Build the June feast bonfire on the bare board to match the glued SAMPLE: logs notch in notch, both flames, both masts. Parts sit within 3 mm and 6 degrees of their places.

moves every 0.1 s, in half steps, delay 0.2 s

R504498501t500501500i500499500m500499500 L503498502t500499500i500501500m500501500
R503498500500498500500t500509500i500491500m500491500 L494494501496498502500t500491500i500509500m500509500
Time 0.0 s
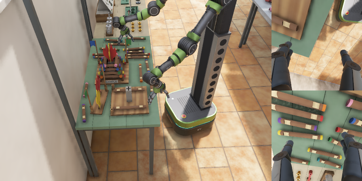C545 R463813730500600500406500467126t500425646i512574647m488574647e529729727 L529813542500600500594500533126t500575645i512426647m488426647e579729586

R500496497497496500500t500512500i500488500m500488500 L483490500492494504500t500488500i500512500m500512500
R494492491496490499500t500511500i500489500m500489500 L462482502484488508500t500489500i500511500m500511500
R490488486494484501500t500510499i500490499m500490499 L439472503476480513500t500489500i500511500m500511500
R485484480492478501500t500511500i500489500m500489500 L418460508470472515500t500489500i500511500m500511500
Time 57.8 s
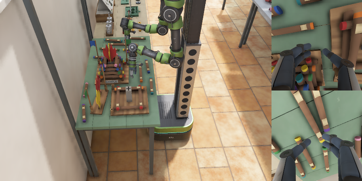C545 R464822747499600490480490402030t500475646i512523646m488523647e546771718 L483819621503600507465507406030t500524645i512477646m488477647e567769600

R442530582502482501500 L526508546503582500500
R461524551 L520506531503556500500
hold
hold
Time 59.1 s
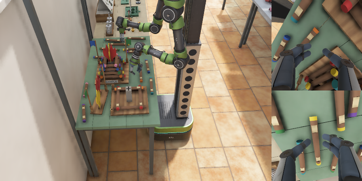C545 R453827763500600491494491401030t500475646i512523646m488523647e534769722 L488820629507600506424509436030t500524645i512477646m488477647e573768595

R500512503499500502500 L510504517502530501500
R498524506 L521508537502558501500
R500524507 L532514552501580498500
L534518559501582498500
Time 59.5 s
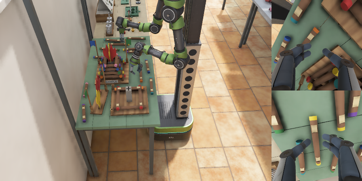C545 R453829763500600491494491401030t500475646i512523646m488523647e534769722 L489821630508600505418509443030t500524645i512477646m488477647e573768595

R502502501500500503500 L536528560501572498500
L534536556502556501500
L525540540502534501500
L514538522
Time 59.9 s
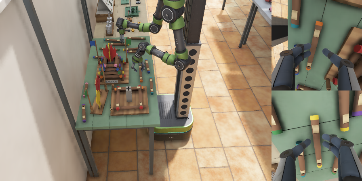C545 R453831764499600490494490401030t500475646i512523646m488523647e533769723 L494825641510599501402510486030t500524645i512477646m488477647e574766590

L507526507
hold
hold
hold
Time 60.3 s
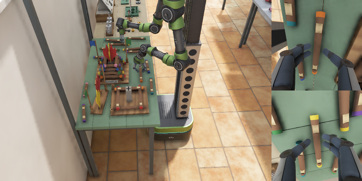C545 R453831764499600490494490401030t500475646i512523646m488523647e534769722 L497831645510600500401510497030t500524645i512477646m488477647e573766588

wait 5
R503498500
hold
hold
L500510500
L500522500500502497500
L500536500
L502542501
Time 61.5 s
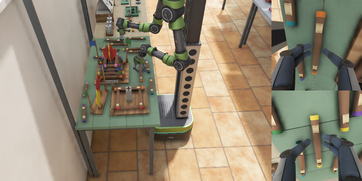C545 R453831764499600490494490401030t500475646i512523646m488523647e534769722 L497831645510600501401510496030t500524645i512477646m488477647e573766588

L503538500
L503528500
L501516498
hold
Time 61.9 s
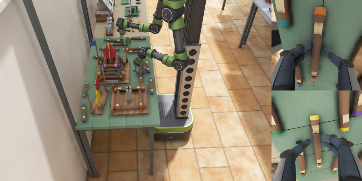C545 R453831764499600490494490401030t500475646i512523646m488523647e534769722 L497838645511599500401511497030t500524645i512477646m488477647e572767589

hold
Lt500498501i500504500m500504500
R501498498 Lt500497501i500505500m500505500
Lt500497501m500505500
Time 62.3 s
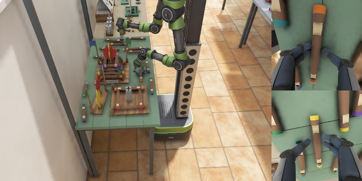C545 R453831764499600490494490401030t500475646i512523646m488523647e534769722 L496839645511599500401511497029t500523645i512477646m488477647e572767589

Lt500496500i500505500m500505500
R503498500 Lt500495500i500505500m500505500
Lt500496499i500503499m500503499
Lt500487495i500509496m500509496
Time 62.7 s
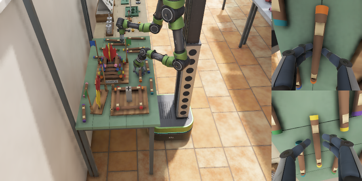C545 R453831764499600490494490401030t500475646i512523646m488523647e534769722 L496839645510599500401510497022t500521645i512482647m488482647e572767589

Lt500479490i500515493m500515493
Lt500478490i500516493m500517493
Li500517493m500517493
Lm500518493
hold
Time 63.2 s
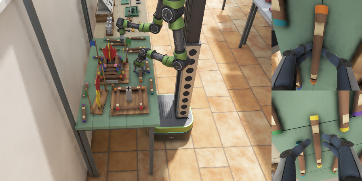C545 R453831764499600490494490401030t500475646i512523646m488523647e534769722 L496840645511599500401511497018t500518644i512483646m488483646e572767589

hold
L503500500
L503494500
L503482500
L503466500
L502440494500496500500
L499416487500492500500
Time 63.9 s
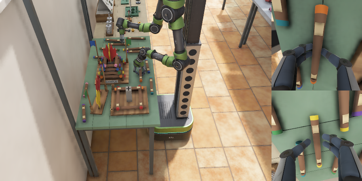C545 R453831764499600490494490401030t500475646i512523646m488523647e534770722 L497838645511599500401511497018t500518644i512483646m488483646e572767589

L494398467500482500500
L489394446500472500500
L488404420500464500500
L491420403500458500500
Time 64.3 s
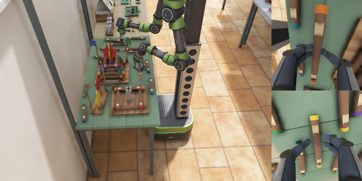C545 R453831764499600490494490401030t500475646i512523646m488523647e534769722 L496821640511599502401511488018t500518644i512483646m488483646e576766589

L498438393498456499500
L502452391498454499500
L499462391497454500500
L494466395497454500500
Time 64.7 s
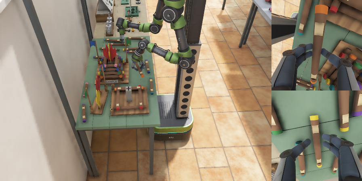C545 R453831764499600490494490401030t500475646i512523646m488523647e534769722 L494810625510599505407511466018t500518644i512483646m488483646e582765592

L484468398497454500500
L479470402498454499500
L474472403498454499500
L470474405497454500500
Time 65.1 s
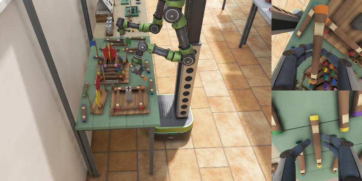C545 R453831764499600490494490401030t500475646i512523646m488523647e534769722 L493804607509599507420511441018t500518644i512483646m488483646e586764601

L467476405497454500500
L465476404499454502500
L466478402500454500500
L467480401498454499500
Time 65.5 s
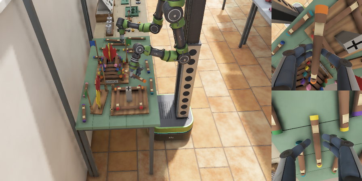C545 R453831764499600490494490401030t500475646i512523646m488523647e534769722 L487799590507599509439511421018t500518644i512483646m488483646e577767609

L471488396498454499500
L476496392497454500500
L485514386497454500500
L492532387497454500500
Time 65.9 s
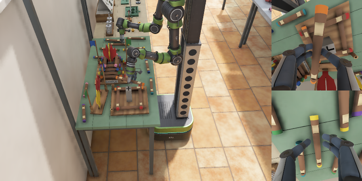C545 R453831764499600490494490401030t500475646i512523646m488523647e534769722 L480796570504599511467512406018t500518644i512483646m488483646e559770610

L498560396500456500500
L501582412499460502500
L504598439497468500500
L505600465497478500500t500481492
